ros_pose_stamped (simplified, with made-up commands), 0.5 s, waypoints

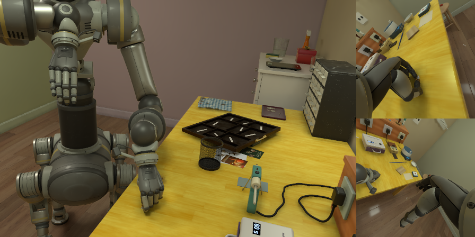R 556 38 290, 0 0 -100, 100 0 0, 81, tips 13 -10 103, 18 89 104, 3 90 105, -11 90 102, -24 88 86. L 662 209 -3, 0 1 -100, -100 -4 0, 3, tips 14 -27 90, 16 -49 91, 5 -37 56, -8 -34 51, -18 -33 46. Camera 1276 109 513, -89 26 -37, 25 97 6
right_pose: {position: {x: 0.5562, y: 0.0383, z: 0.2898}, orientation: {x: -0.707, y: -0.707, z: 0.000, w: 0.000}}
right_gripper: {position: 0.0806}
right_thumb: {thumb_x: 0.0125, thumb_y: -0.0103, thumb_z: 0.1033}
right_index: {index_x: 0.0178, index_y: 0.0890, index_z: 0.1043}
right_middle: {middle_x: 0.0033, middle_y: 0.0896, middle_z: 0.1053}
right_ring: {ring_x: -0.0106, ring_y: 0.0899, ring_z: 0.1022}
right_little: {little_x: -0.0237, little_y: 0.0878, little_z: 0.0858}
left_pose: {position: {x: 0.6622, y: 0.2090, z: -0.0031}, orientation: {x: -0.720, y: 0.694, z: 0.000, w: 0.004}}
left_gripper: {position: 0.0034}
left_thumb: {thumb_x: 0.0140, thumb_y: -0.0270, thumb_z: 0.0902}
left_index: {index_x: 0.0158, index_y: -0.0491, index_z: 0.0911}
left_middle: {middle_x: 0.0055, middle_y: -0.0368, middle_z: 0.0560}
left_ring: {ring_x: -0.0078, ring_y: -0.0335, ring_z: 0.0506}
left_little: {little_x: -0.0178, little_y: -0.0328, little_z: 0.0457}

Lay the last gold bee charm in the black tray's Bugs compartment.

right_pose: {position: {x: 0.5565, y: 0.0382, z: 0.2897}, orientation: {x: -0.707, y: -0.707, z: 0.000, w: 0.000}}
left_pose: {position: {x: 0.6615, y: 0.2092, z: 0.0184}, orientation: {x: -0.722, y: 0.692, z: -0.002, w: 0.003}}
left_gripper: {position: 0.0000}
left_thumb: {thumb_x: 0.0151, thumb_y: -0.0288, thumb_z: 0.0894}
left_index: {index_x: 0.0161, index_y: -0.0462, index_z: 0.0898}
left_middle: {middle_x: 0.0055, middle_y: -0.0368, middle_z: 0.0551}
left_ring: {ring_x: -0.0088, ring_y: -0.0345, ring_z: 0.0490}
left_little: {little_x: -0.0178, little_y: -0.0338, little_z: 0.0450}
